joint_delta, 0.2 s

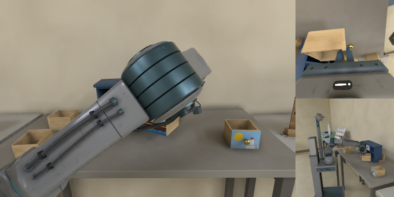R joints 78 53 76 93 -17 69 -82, 532 -161 115, 12 56 -82, -98 22 1, 9. Torso joints 429. Base. Camera -103 -377 416, 88 36 -30, 36 -93 -5

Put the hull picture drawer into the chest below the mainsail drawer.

R453515526516488558431491 B500500500
